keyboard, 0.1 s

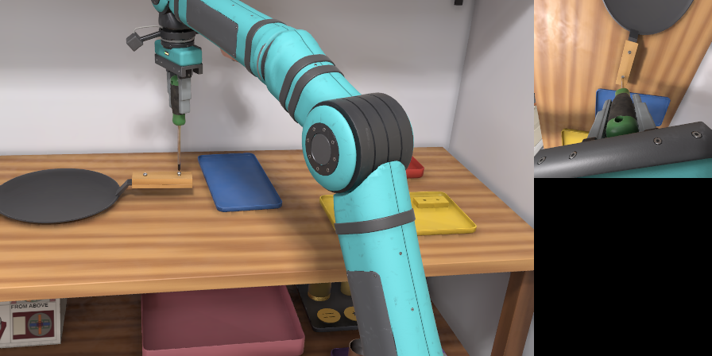R -152 429 1270, 3 100 1, -58 1 82, 32. Camera 636, 2 42 91, 100 -6 0

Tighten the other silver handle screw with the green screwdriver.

> a1 q12 x10
